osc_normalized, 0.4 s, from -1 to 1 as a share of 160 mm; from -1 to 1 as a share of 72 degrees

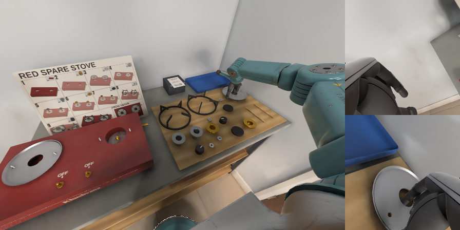R 585 -595 845, -2 6 -100, 27 -96 -6, 34, tips 15 13 124, 15 81 125, 7 43 74. L 543 513 1007, 0 0 -100, -95 -31 0, 10, tips 15 -29 124, 16 -65 125, 6 -43 74. Base. Head -23 46. Camera 180 -31 1274, 64 -27 -72, -39 -92 0

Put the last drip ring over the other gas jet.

[-0.002, 0.012, 0.054, -0.002, -0.001, 0.006, 0.66, 0.004, 0.118, -0.030, 0.010, -0.111, -0.036, 0.000, 0.001, -0.028, 0.000, 0.000, 0.000, 0.000, 0.000, 0.000, 0.77, 0.000, 0.000, 0.000, 0.000, 0.000, 0.000, 0.000, 0.000, 0.000, 0.000, 0.000, 0.000, 0.000, 0.000]
